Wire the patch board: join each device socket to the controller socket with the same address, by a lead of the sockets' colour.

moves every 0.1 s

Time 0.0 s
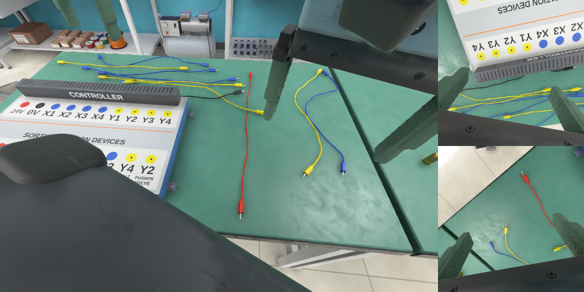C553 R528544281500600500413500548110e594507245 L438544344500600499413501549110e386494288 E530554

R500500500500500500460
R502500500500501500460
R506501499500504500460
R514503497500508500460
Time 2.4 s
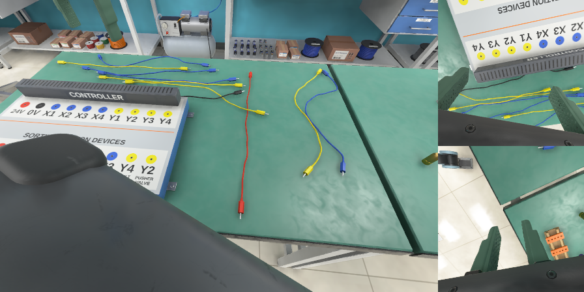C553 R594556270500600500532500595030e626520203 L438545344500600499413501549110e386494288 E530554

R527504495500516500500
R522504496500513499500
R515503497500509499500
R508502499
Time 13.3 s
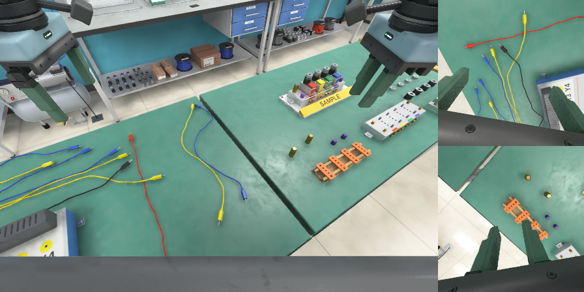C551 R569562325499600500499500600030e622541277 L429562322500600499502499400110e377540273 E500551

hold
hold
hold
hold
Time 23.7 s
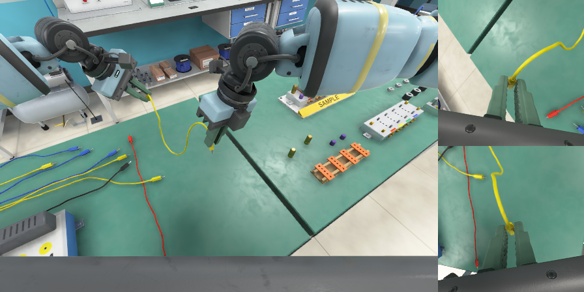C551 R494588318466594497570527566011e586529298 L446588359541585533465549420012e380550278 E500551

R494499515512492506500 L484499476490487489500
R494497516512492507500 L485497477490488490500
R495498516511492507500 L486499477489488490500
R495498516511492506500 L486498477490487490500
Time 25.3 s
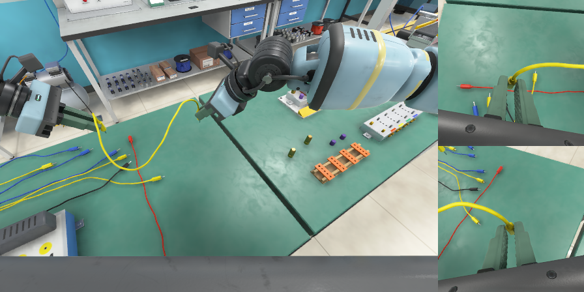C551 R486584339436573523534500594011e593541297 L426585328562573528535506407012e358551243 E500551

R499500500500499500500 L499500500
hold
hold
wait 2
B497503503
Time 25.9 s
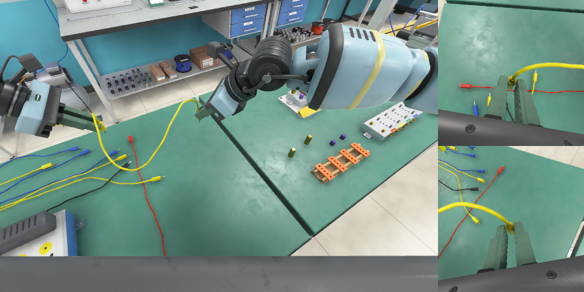C551 R485584339436573523533500594011e593541297 L426585328562573528535506407012e358551243 E500551

B493507509
B487512516
L498500498500500499500 B482516522
B477521527
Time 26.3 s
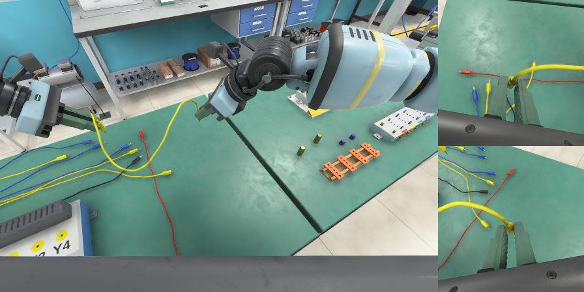C551 R485585339435573522533500594011e593541297 L426585328563573528535506407012e357551242 E500551

B473525532
B469528537
B466530541
B464532544
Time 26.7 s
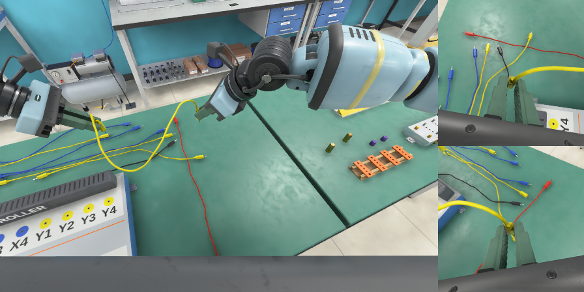C551 R485585339436573522533500594011e593541297 L426585328563573528535506407012e358551242 E500551

B462534546
B461535547
B460535547
B461535547
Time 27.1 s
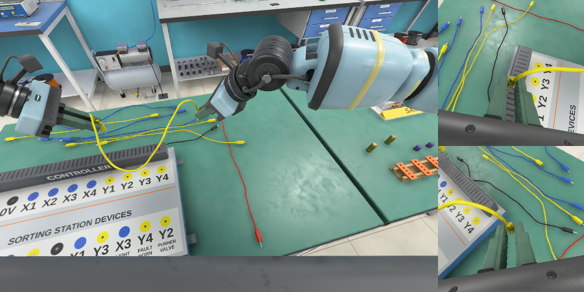C551 R486584339436573523533500594011e593541297 L426586328563572528535506407012e358551243 E500551

B461534546
B463532544
B466530540
B470527536
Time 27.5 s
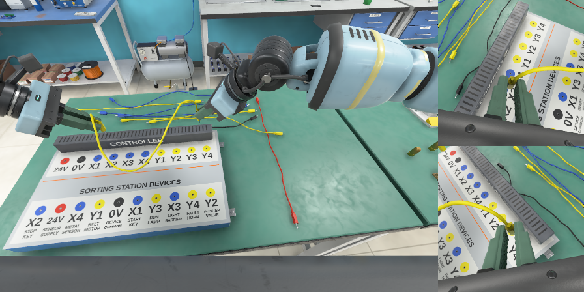C551 R486584339436573523533500594011e593541298 L426585328563572528535506407012e358551243 E500551

B474524532
B479520527
B484516521
B488511515
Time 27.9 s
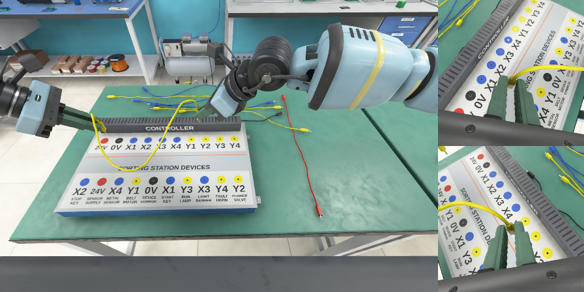C551 R486584339436573523533500594011e593541298 L426585328563572528535506407012e358551243 E500551

B493506508
hold
hold
hold
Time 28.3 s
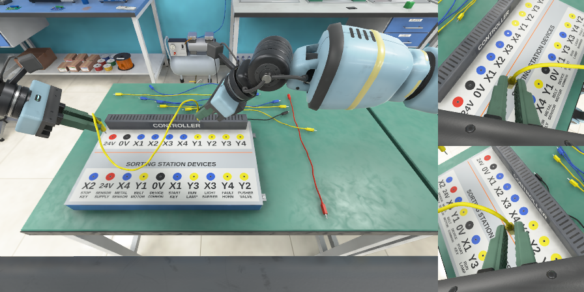C551 R485584339436573523533500594011e593541297 L426585328563573528535506407012e357551243 E500551

hold
hold
hold
hold
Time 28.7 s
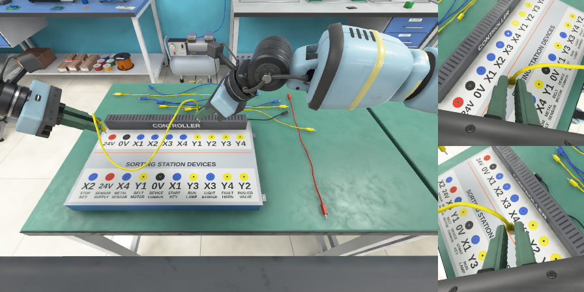C551 R485584339436573523533500594011e593541297 L426585328563573528535506407012e358551243 E500551

R499504504 L505504497
R497510507 L510509492
R495519513 L518517485
R493527520 L526524479499500500500
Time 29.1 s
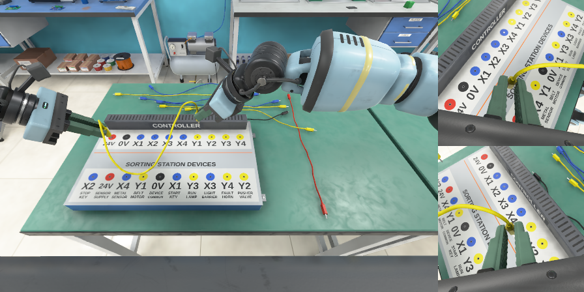C551 R484589342436573522533500594011e591544298 L430589324563573528535506407012e357551242 E500551

R492533523 L530530476
R493536521501500501500 L529533477499500500500
R495537515 L524535481
R496535509 L517536486
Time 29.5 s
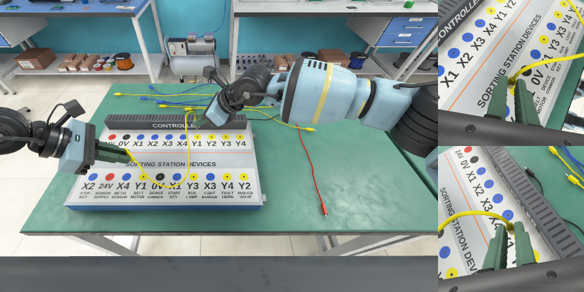C551 R481602350435573522532500595011e584554300 L441601315563573527535505407012e358555242 E500551

R499526505 L509529492
R500516501 L503520497
R500507500 L500510500
hold
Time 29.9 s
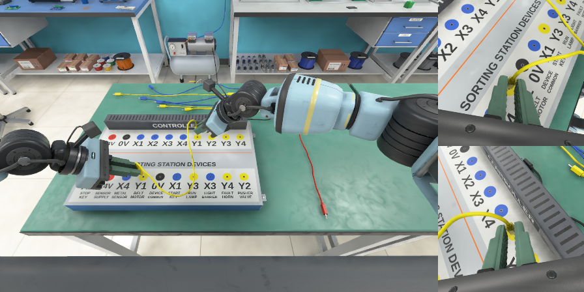C551 R480612351435572523533500595011e582559300 L445613313563573527535504407012e358558243 E500551

hold
hold
hold
hold
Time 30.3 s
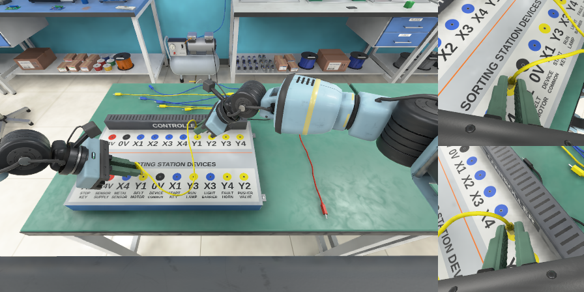C551 R480612351435572523533500595011e582559300 L445613313563573527535505407012e358558243 E500551

hold
hold
hold
hold
R500502501500500499500 L500502499500499500500
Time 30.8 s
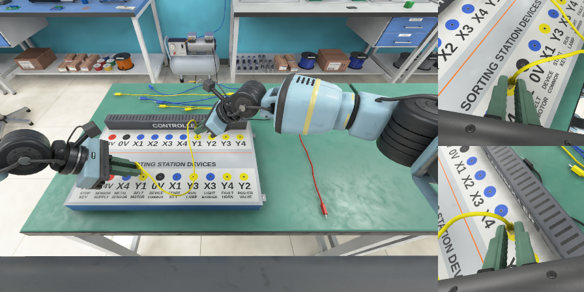C551 R480612351435572523533500595011e582559300 L445613313563573527535505407012e358558243 E500551

R500504501 L500505499
R500505500501500499500 L500506499
R500505500 L500505500
R500505500 L500505500
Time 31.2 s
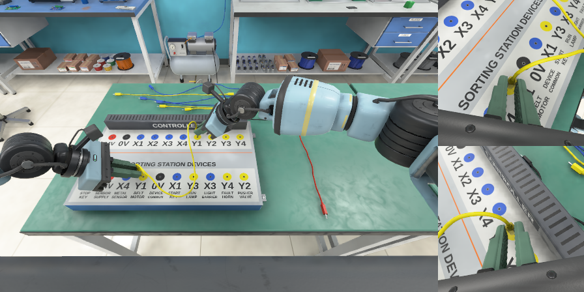C551 R480614352436573523533498594011e581559300 L445615313562573528536505407012e358558243 E500551

R500506500 L500506500
R500507500 L500507500
R501509500 L499509500
L499509500
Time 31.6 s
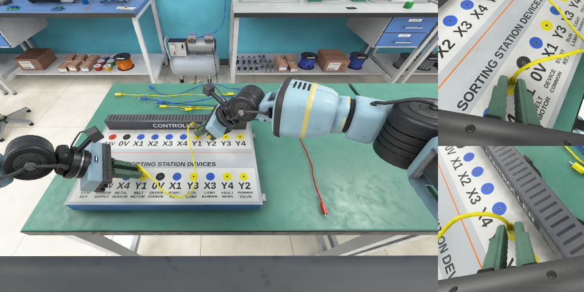C551 R480615352435572524533498594011e581561300 L445616313563572529536505407012e358559243 E500551

hold
R501507501
hold
R501508501 L499506500
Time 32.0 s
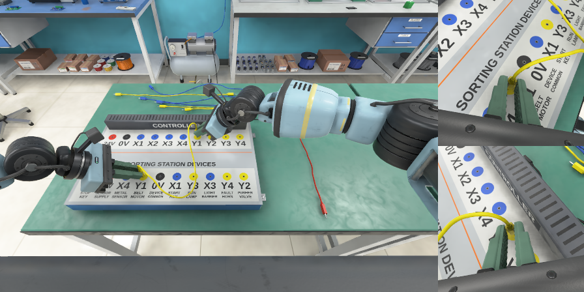C551 R480615352435572524533498595011e581561300 L445616313563572529536505407012e358559243 E500551

R501511501 L499509500
R501516501e496502501 L499513500
R501519501 L499516500
R501523501 L499520500
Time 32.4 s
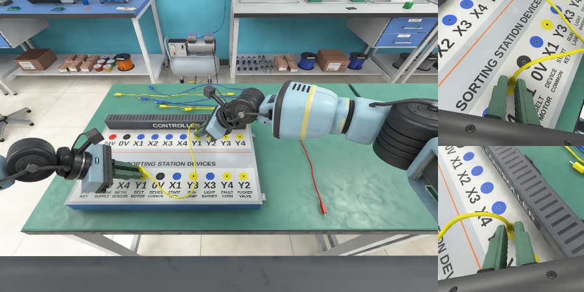C550 R480616353434571524533498594011e581561301 L445617314564571529536506407012e358559243 E500551

R501527501 L499522500
R501530501 L498524500
R501530501 L498526500
hold
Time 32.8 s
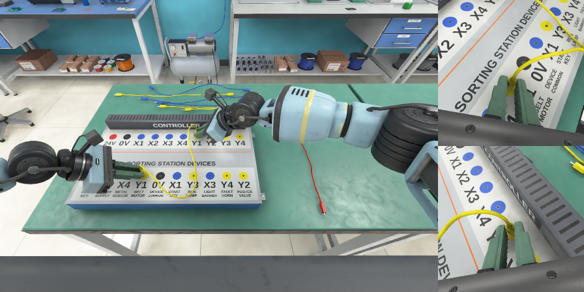C550 R480618354432569526533497594011e581563301 L445617314565569531536507407012e358560244 E500551

R501523500 L498522500e503502508
R501517500 L498518500
R502510500 L498512500
R502503500 L498507500
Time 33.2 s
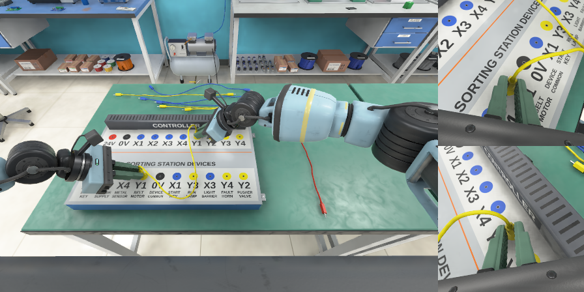C551 R480617352433570525533498594011e581562300 L445617313565570530536506407012e358559243 E500551

R502501500 L498506500
hold
hold
L498509500
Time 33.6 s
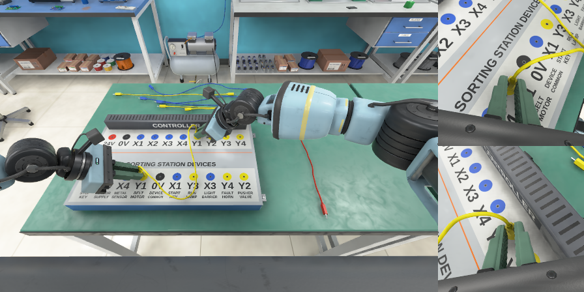C551 R480617352435572524533498594011e581561300 L445617313564572528536505407012e358559243 E500551

L498513500
R501501500 L498516500
L498520500
L498523500
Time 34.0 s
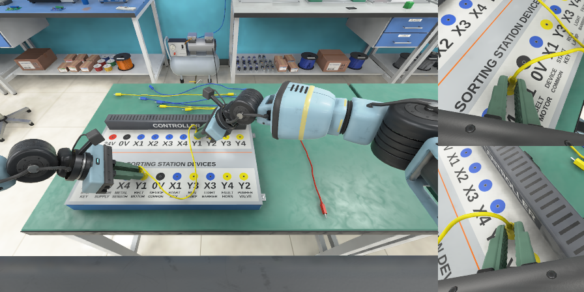C551 R480618352436573524533498594011e580561301 L445617313565571529536506407012e358559243 E500551

L498525500
L498527500
L498528500
L498528501
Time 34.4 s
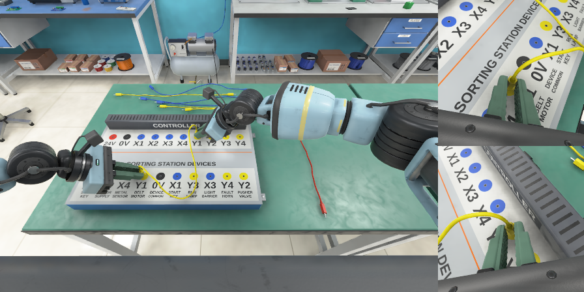C550 R480618353436572524533498594011e580561301 L445618314566569530536506407012e358559243 E500551

L498528502
L497528502
L496527501
L496527499
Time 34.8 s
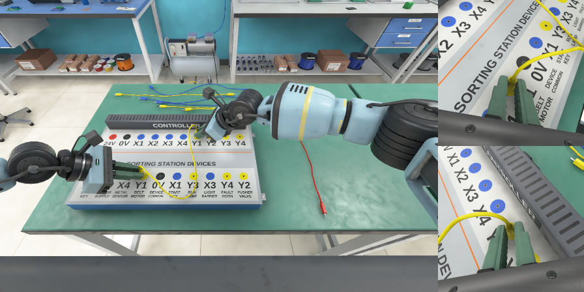C550 R480618353435572525533498594011e580561301 L445618314566569530536506407012e358559243 E500551

L497527498
L498527498
L499527499
hold
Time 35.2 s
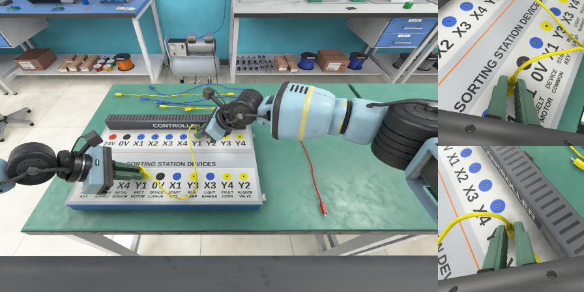C551 R480618353435572524533498594011e580561301 L445618313566569531536506407012e358559243 E500551

L498527500
L498523500
L497518500
L498512500
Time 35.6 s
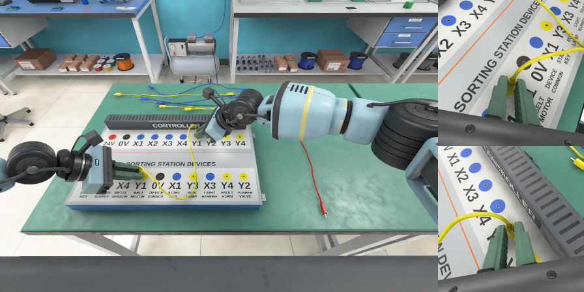C551 R480618352435572524533498594011e580561301 L445617313565570529536505407012e358559242 E500551

L498507500
L498506500
L498505500
hold
hold
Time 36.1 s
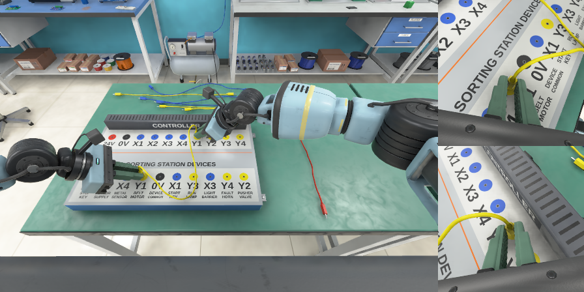C551 R480617352436573524533498595011e581561300 L445617313564572528536505407012e358559243 E500551

L498509500
L498513500
L498517500
L498521500
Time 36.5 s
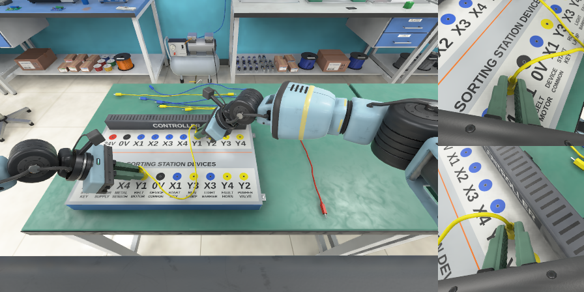C551 R480618352436573524533498594011e580561301 L445618313564571529536506407012e358559243 E500551

L498524500
L498526500
hold
hold
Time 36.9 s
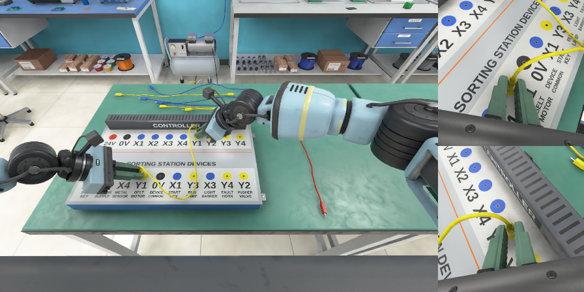C551 R480618353436572524533498594011e580561301 L445618314566569530536506407012e358560243 E500551

L497526499
L496526498
hold
hold
L497518498
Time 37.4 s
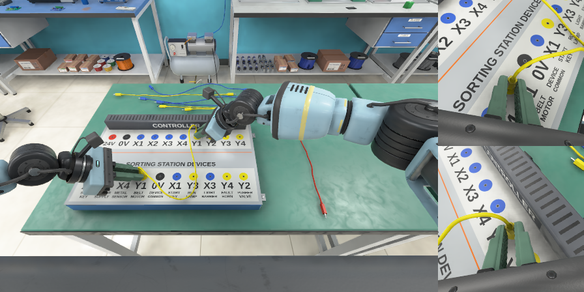C551 R480618352435572524533498594011e580561301 L445619313566569530536506407012e358560242 E500551

R501501501 L497514498
L498510499
L498505500
L498501500
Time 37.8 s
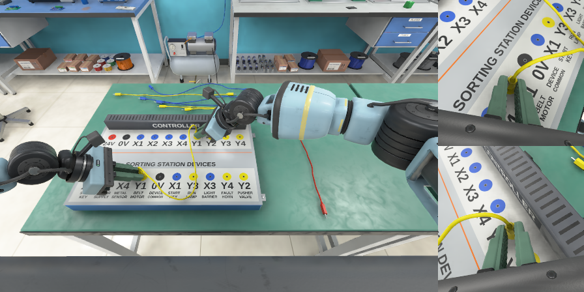C551 R480617352435573524533498595011e581561300 L445619313564571529536505407012e358560243 E500551

L499499500
L499498500
hold
hold
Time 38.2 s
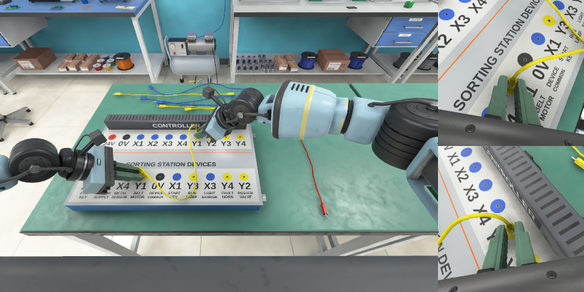C551 R480617352436573523532499595011e581561300 L445619312563573527536504407012e359560243 E500551

L500500500500500500500
hold
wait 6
R501500500500500500510 L500500500500500500510
hold
